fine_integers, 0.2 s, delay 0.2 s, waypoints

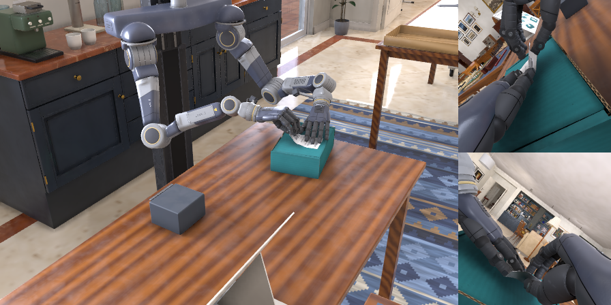R 594 82 870, 60 35 -72, 62 36 69, 5, tips 16 38 124, 21 58 125, 5 58 123, -12 55 121, -28 58 110. L 592 180 794, 17 -22 -96, -56 78 -28, 31, tips 55 -104 75, 27 -145 94, 5 -155 100, -18 -145 96, -40 -122 87. Base. Camera 1637 -996 1596, -70 53 -48, 62 79 -3
59394,8170,86970,12989,22646,9121,480,1560,3802,12415,2106,5754,12465,458,5809,12332,-1232,5475,12112,-2770,5802,10958,59168,18043,79391,-9293,28764,-4032,3124,5533,-10393,7457,2686,-14538,9433,455,-15495,9973,-1772,-14506,9579,-3964,-12186,8674,0,0,0

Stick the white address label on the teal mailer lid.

59378,8144,87032,13075,22564,9096,5883,1480,394,12232,2107,7820,12533,457,7932,12496,-1236,7665,12118,-2768,8106,10933,58985,18148,78732,-9469,28978,-3536,1578,5591,-10378,7456,2686,-13728,10348,355,-14793,10786,-1769,-14405,9704,-4018,-12386,8394,8,-1,-1
